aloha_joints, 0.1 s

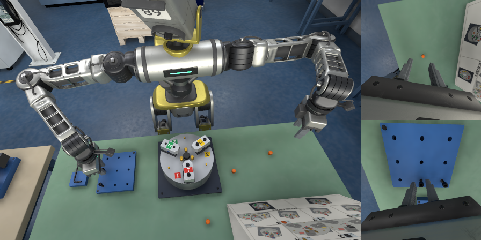R joints 63 88 -82 126 -102 75 -64, 304 -359 51, 0 0 -100, 97 24 0, 25. L joints 107 97 -97 126 -86 100 -82, 289 400 181, 0 0 -100, 93 -36 0, 42. Torso joints 392. Base. Camera 610 -21 757, -59 0 -81, 9 99 -6
[1.875, 1.702, -1.686, 2.200, -1.493, 1.749, -1.435, 0.38, 1.107, 1.542, -1.433, 2.201, -1.778, 1.316, -1.125, 0.23, 0.392, 0.000, 0.000, 0.000]

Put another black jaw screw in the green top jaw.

[1.875, 1.702, -1.686, 2.200, -1.493, 1.749, -1.435, 0.38, 1.107, 1.542, -1.433, 2.200, -1.778, 1.316, -1.125, 0.00, 0.393, 0.000, 0.000, 0.000]
